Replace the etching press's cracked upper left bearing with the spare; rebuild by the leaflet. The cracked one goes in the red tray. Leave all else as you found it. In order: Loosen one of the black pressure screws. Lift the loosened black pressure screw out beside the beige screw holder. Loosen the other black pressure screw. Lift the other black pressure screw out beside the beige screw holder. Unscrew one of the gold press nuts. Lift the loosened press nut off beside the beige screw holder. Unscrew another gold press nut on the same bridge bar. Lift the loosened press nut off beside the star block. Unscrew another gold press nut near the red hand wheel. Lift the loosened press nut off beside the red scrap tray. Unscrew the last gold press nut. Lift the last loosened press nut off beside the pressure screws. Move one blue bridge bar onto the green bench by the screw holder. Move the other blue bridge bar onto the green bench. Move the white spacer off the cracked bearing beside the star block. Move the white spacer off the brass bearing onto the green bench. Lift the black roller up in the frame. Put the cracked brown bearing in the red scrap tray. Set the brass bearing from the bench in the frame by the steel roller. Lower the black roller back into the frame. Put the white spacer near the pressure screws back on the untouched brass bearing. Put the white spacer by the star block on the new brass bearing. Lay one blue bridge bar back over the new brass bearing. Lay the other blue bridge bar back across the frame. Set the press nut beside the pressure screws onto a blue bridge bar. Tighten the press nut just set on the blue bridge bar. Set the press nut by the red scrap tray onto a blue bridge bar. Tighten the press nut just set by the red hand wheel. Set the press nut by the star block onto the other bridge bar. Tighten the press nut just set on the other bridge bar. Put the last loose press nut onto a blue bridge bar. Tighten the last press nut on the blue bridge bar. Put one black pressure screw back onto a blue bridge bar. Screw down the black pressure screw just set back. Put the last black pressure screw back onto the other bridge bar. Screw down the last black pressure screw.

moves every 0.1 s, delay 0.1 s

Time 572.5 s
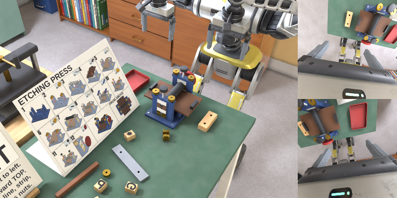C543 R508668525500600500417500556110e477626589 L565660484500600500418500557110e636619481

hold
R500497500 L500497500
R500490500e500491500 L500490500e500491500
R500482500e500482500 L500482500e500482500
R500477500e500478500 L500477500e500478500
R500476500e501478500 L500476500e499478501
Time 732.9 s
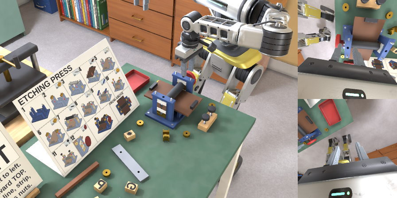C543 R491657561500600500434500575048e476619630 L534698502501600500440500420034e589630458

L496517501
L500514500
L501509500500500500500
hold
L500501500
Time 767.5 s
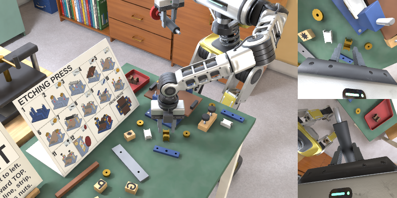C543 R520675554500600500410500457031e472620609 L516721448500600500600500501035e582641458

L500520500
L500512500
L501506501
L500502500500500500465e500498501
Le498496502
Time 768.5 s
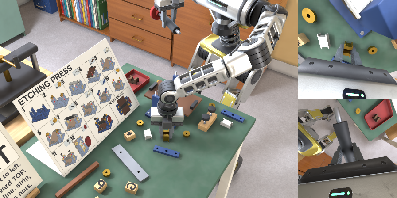C543 R520675554500600500410500457031e472621609 L516728448500600500600500498023e581643459

L500473504500519501500
L500461508500537500500
L499453514499548500500
L498449521500552500500
L497450526500553499500
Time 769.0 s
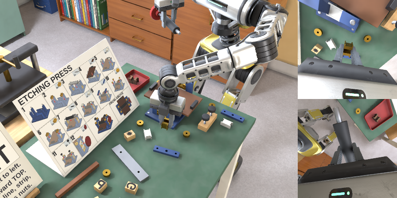C543 R520675554500600500410500457031e472621609 L515707455499600500577500436023e585634458

L497455529500553499500
L497466530500554500500e499485504
L497477529500553500500e497489504
L497494525501552500500
L498509519501550500500
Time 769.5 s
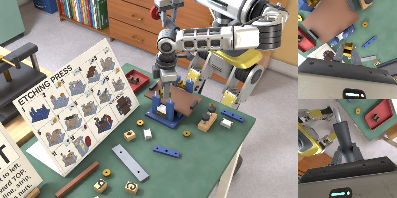C543 R520675554500600500410500457031e472620609 L514691469500600500497499400023e585628460

L499520512500542500500
L500523506500531500500
L500517502500516500500
L500509500500505500500
L500503500
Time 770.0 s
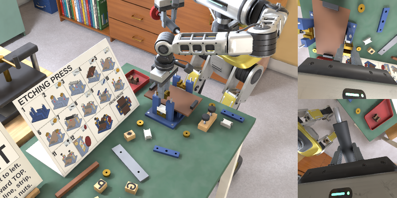C543 R520675554500600500410500457031e472620609 L513700473500600500443500418023e583633459

L500501500
hold
hold
L501501500
L501503500
L501505500500500501500
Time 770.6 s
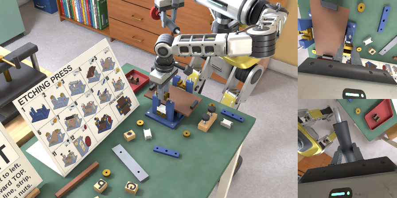C543 R520675554500600500410500457031e472620609 L513702473500600500443500418023e583634459

L501505500
L500504500
L500503500
hold
hold
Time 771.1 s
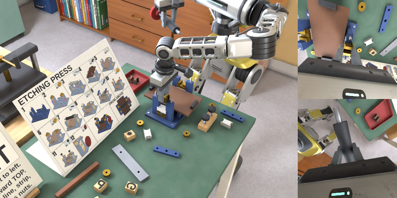C543 R520675554500600500410500457031e472620609 L513704473500600500443500418023e583635459

hold
L500509500
L500519500
L500521500
L500516500
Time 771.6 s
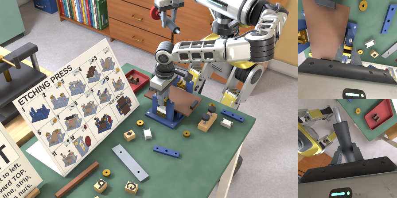C543 R520675554500600500410500457031e472620609 L513710473500600500443500418023e582638459

L500510500
L500506501
L500503500
hold
hold
L501501500500500500512
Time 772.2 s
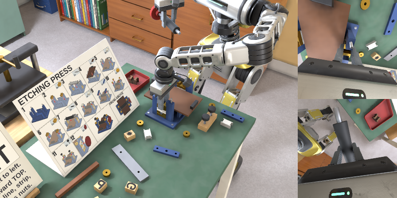C543 R520675554500600500410500457031e472620609 L513714473500600500443500418023e582640459

hold
hold
hold
L500494500e500494501
L500485500e501490501
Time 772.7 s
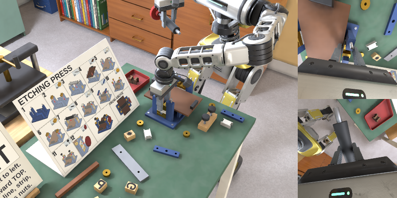C543 R520675554500600500410500457031e472620609 L513714473500600500443500418035e582639459

L500476501e503487501
L500469500
R501498496500505500500 L504467499501500500497
R501499488500513500500 L511472499500500500497
R502502477500519500500 L526482497
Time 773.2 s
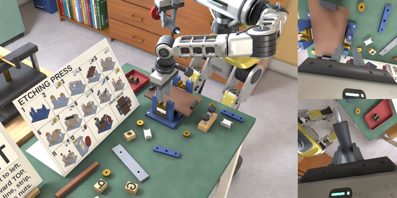C543 R520675553500600500407500462031e472619607 L514699473499600500443500418032e586632459

R503505467500519500500 L543494494
R504508461500517500500e508494465 L554505492
R505509457500516500500e510496462 L559514493
R504510456499516500500e512499461 L559520493
R504511455499515500500e513502462 L558525493
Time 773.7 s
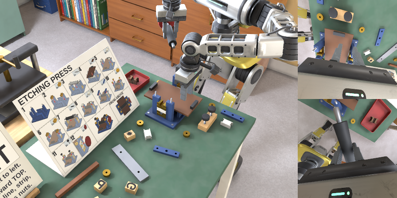C543 R521680534500600501400500495031e476618587 L540700469499600500443499418032e613633452

R504512456499514500500e514504463 L556528493
R504512456500513500500e515506464 L553529494
R504513456500514500500e517508464 L547529495
R504514456499514500500e518510466 L538528496
R504515457499515500500e520511467 L526524497
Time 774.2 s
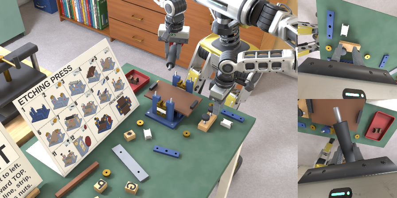C543 R523690507500600501403500525031e485622567 L570717465499600500443499418032e639644455

R504517459499517500500e521513469 L516520498
R503518465499519500500e519514473 L508513499
R502519473499520500500e516512479 L503506500
R501518484499516500500
R501516494
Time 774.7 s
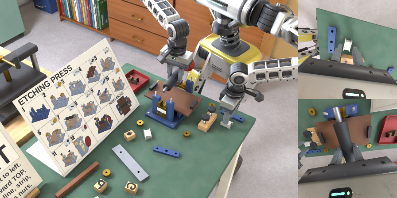C543 R525700491500600500416500554031e494630554 L574723465500600500443500418032e643646456

R500512499 L500499500
R500508501500500500500
R500503501
hold
hold
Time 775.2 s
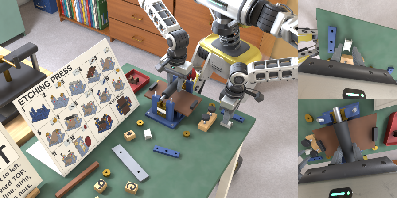C543 R525707490500600500418500557031e494632553 L574723465500600500443500418032e643646456

hold
hold
hold
R501496500
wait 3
R500499500
R500502501500501500500
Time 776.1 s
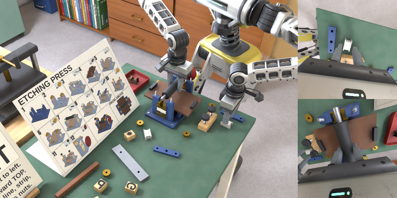C543 R525706490500600500417500556031e494632553 L574723465500600500443500418032e643646456

R500503501
R501502500
R501501500
R500501500
hold
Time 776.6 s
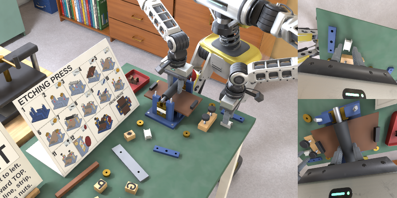C543 R525709490500600500418500557031e494634552 L574723465500600500443500418032e643646456

hold
hold
R500504501
R500510501
R501510500
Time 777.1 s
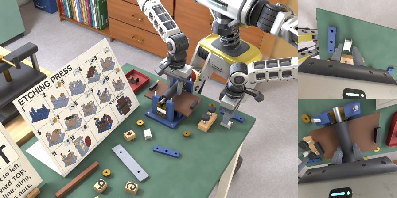C543 R525713490500600500418500557031e494635552 L574723465500600500443500418032e643646456

R500505500
R500501500
hold
hold
R500501501500500500517
hold
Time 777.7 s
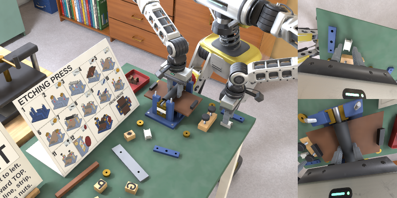C543 R525714490500600500418500557032e494636552 L574723465500600500443500418032e643646456

hold
hold
R500496500
R500488500
R500480500
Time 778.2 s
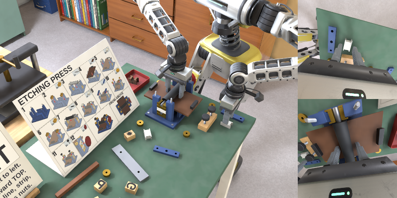C543 R525712490500600500418500557048e494635552 L574723465500600500443500418032e643646456

R500474500
R497473508500501500500
R490476522500504500500
R483480537500505500500e477478532
R478483548500505500500e473478542
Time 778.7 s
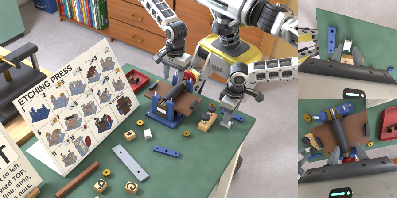C543 R520698502500600499421500561048e488626561 L574723465500600500443500418032e643646456

R476486554501505500500e472482549
R475488556501504500500e474487553
R475489557501503500500e477490557
R475490557501503500500e481494560
R475490557501504500500e485498563
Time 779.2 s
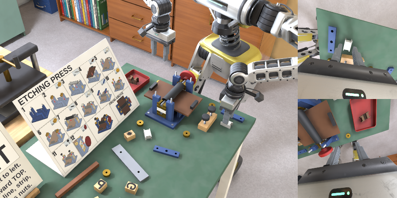C543 R507691532500600499426500567048e475619591 L574723465500600500443500418032e643646456

R474490557501504500500e490501566
R475490555501503500500
R476491554501503500500
R478491549501504500500
R481491542501504500500
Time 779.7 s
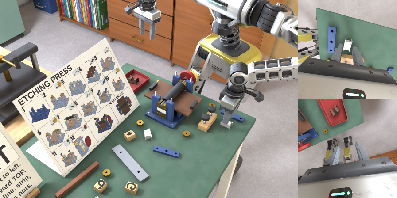C543 R495686558500600499430501571048e473624627 L574723465500600500443500418032e643646456

R485491532501504500500
R490491522501504500500
R494493512
R497497505
hold
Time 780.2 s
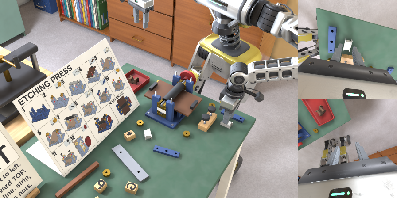C543 R491682569500600499434501575048e476629640 L574723465500600500443500418032e643646456

hold
R500500500
hold
L500501500
L500507500500499500500
L499512499
L499511500
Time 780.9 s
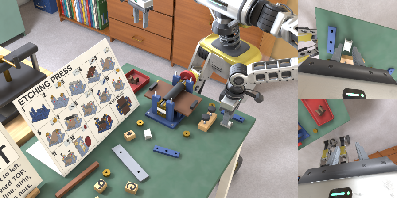C543 R490682569500600500434500575048e476629640 L574726465500600500444500417032e642647456

L500507500
L501504500e501505500
L501502500500500500468
hold
hold
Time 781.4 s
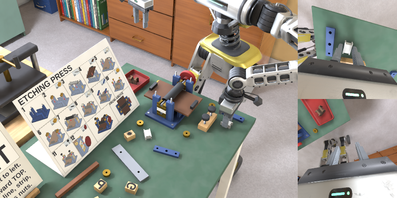C543 R490682569500600500434500575048e476629640 L574728465500600500444500417022e641648456

hold
L499499500
L500494500
L499487501
L497475503
L493465507
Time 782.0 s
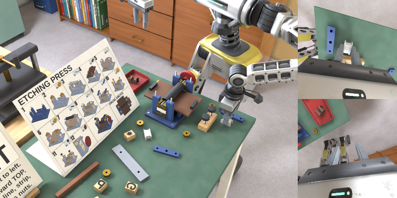C543 R490682569500600500434500575048e476629640 L573722465499600500444500417022e642647456

L485459514
L476457522
L470460527e464476491
L466466531e454473493
Re502495500 L463472534
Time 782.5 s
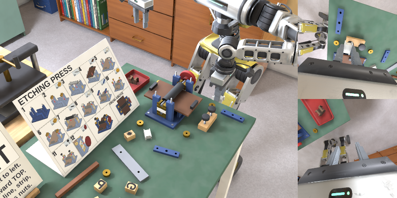C543 R490682569500600500434500575048e476629640 L560700478500600499444499417022e628636453

L462477536501500500500
L460482537
L460489537
L464499533
L470507528e458496511
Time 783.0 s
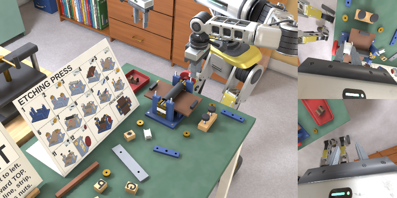C543 R490682569500600500434500575048e476628640 L540692497501600500444500417022e598628456

L480515518e471501508
L489519509
L496515503
L499509501
L500504500
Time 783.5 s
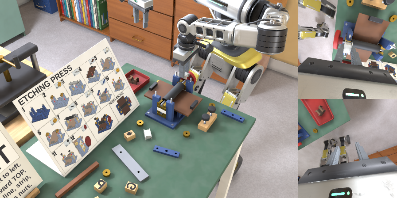C543 R490682569500600500434500575048e476628640 L534700503500600500444500417022e588629458

hold
hold
L500502499
L500504499
L500505500
L500505500
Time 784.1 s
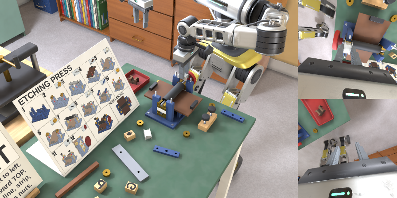C543 R490682569500600500434500575048e476628640 L534701502500600500444500417022e588630458

L500504500
L500503500
L500502500
hold
hold
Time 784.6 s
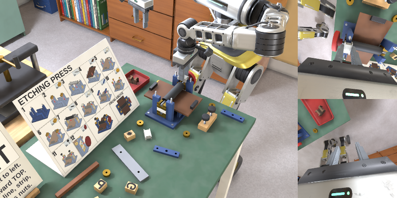C543 R490682569500600500434500575048e476628640 L534703502500600500444500417022e588631458

hold
L500505500
L500509500
L500509500
L500506500
L500503500
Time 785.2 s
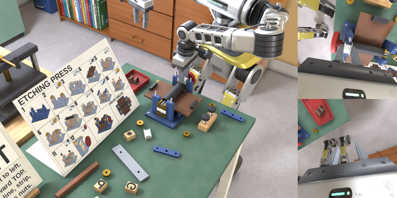C543 R490682569500600500434500575048e476628640 L534706502500600500444500417022e587633458

hold
hold
L500501500500501500511
hold
hold
hold
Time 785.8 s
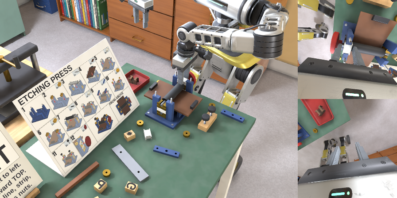C543 R490682569500600500434500575048e476628640 L534706502500600500443500418033e587633458

L500497500
L500491500
L500485500
L500480500
L495478493500505500500
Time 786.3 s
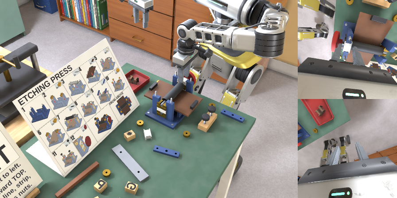C543 R490682569500600500434500575048e476628640 L534702502500600500443500418033e588630458

L487479481500514499500
L478484467500520499500
L470491454500520500500e497503500
L465498447500518500500
L464505446500517500500
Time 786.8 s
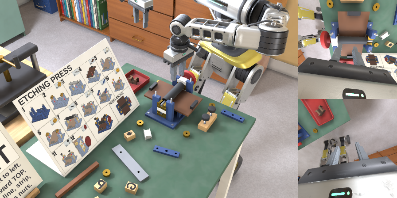C543 R490682569500600500434500575048e476628640 L523693486500600500423501437033e588631458

L465512447499517501500
L466519449499516501500
L468528453499516500500
L472537458499516500500
L479542468499515501500
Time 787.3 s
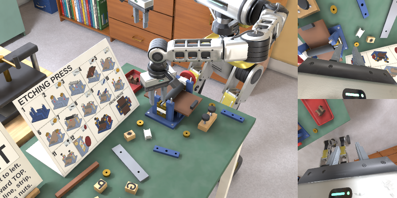C543 R490682569500600500434500575048e476628640 L504703459501600501407501463033e574643462

L486543479499512501500
L492537489499509501500
L496529495499507501500
L498518498499504501500
L499508500
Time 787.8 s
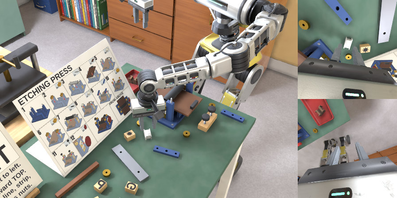C543 R490682569500600500434500575048e476628640 L499723451500600500402500481033e568653466

hold
hold
hold
L500506500
L500511500
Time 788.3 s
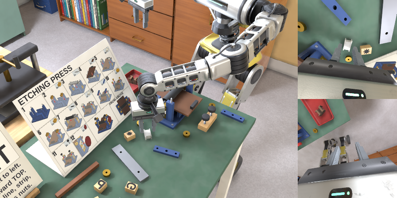C543 R490682569500600500434500575048e476628640 L499723451500600500402500481033e568654466

L500511500
L500507500
L500504500
L500501500500500500467
L500500500
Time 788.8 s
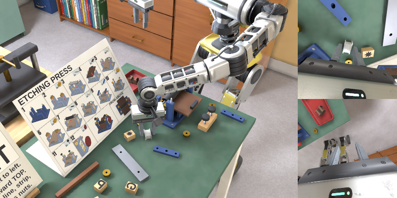C543 R490682569500600500434500575048e476628640 L499727451500600500402500481033e567656467

hold
hold
hold
hold
L500499500
L500494500
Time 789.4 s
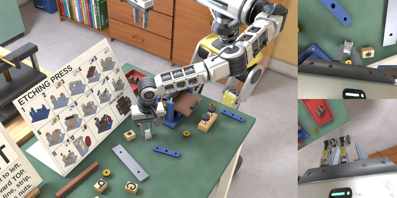C543 R490682569500600500434500575048e476628640 L499727451500600500402500481022e567656467

L501487501500498500500
L504476505500490500500
L507465512500482500500
L512456519500478500500e516467489
L516452525501478499500e521466490
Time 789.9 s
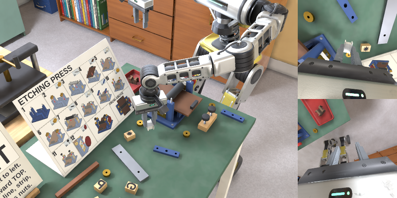C543 R490683569500600500434500575048e476628640 L502712456499600499409499460022e573646463

L519452530501478499500e521468492
L520457531501478499500e520472494
L519472529501478499500
L516487525501479500500
L510505517500482500500
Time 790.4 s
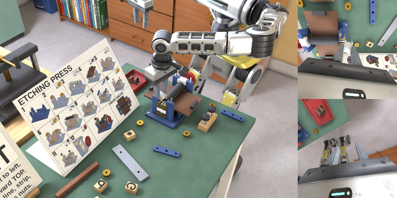C543 R490682569500600500434500575048e476628640 L512694471500600500432500427022e583633459

L505516508500485499500
L502516503501492499500
L500510501
hold
hold
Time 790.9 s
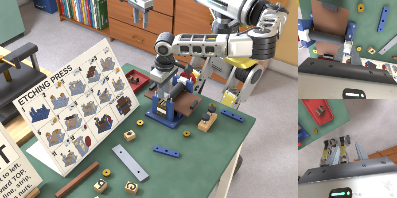C543 R490682569500600500434500575048e476628640 L513700473500600500443501418022e583635459

L500500500
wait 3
L500502500500499500500
L500504500
L500505500500499500500
L500505500
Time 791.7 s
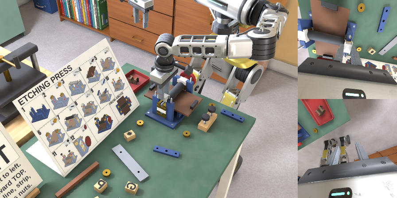C543 R490682569500600500434500575048e476628640 L513701473500600500444500417022e583636459

L500505500
L500504500
hold
hold
hold
L500505500
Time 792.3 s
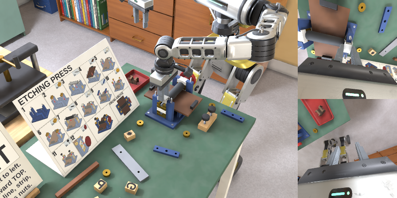C543 R490682569500600500434500575048e476628640 L513703473500600500444501417022e583636459

L500510500
L500509500
L500505500
L500503500
hold
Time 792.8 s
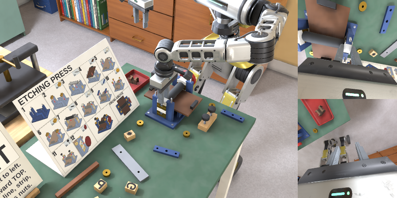C543 R491682569500600500434500575048e476628640 L513706473500600500444500417022e582638459

hold
hold
L500502500500500500511
hold
hold
hold
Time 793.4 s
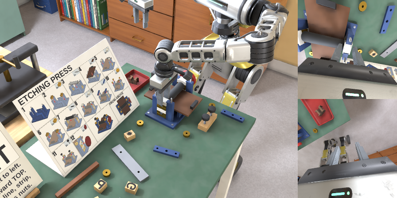C543 R490682569500600500434500575048e476628640 L513706473500600500444500417033e582638458

L500494501
L500484501
L500476497500499500500
L501473490500496500500
L501481479500494500500
